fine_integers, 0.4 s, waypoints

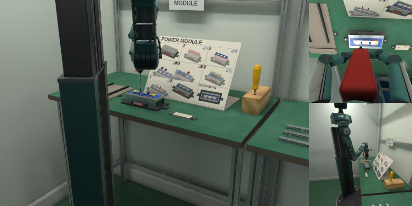R 36 358 1001, -4 1 -100, 48 -88 -2, 39, tips 0 -30 152, 26 15 150, -20 12 149. Base. Camera 138 -1014 1303, -3 94 -34, 100 2 -1
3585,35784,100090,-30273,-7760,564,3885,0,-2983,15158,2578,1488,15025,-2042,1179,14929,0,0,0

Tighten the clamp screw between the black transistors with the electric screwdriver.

3583,35677,99395,-30375,-7793,591,2392,0,-76,13754,-1102,-500,12473,857,-321,13039,-10,0,4
